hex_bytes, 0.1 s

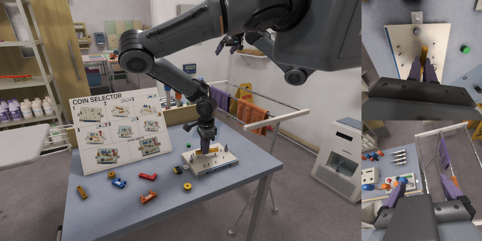R 259 128 1163, -28 72 64, 92 0 39, 94. L 97 488 680, 0 100 0, -21 0 98, 13. Base. Camera 547, -1 45 90, 100 2 0

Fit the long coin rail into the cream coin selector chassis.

80080080080080080000080080383F800800800FF2800800800
